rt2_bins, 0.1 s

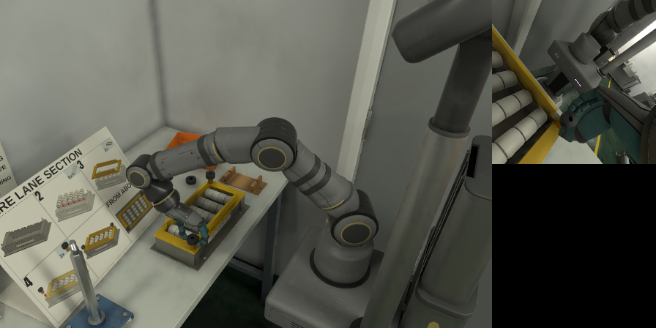R 399 151 851, 0 0 -100, -99 -15 0, 30, tips 13 19 105, 20 62 106, 5 61 106. Base. Camera -45 705 1582, 39 -72 -58, -87 -49 3

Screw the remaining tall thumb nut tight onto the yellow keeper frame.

0 128 128 128 128 128 111 186 128 128 128 128 126 128 128 126 128 128 128 128
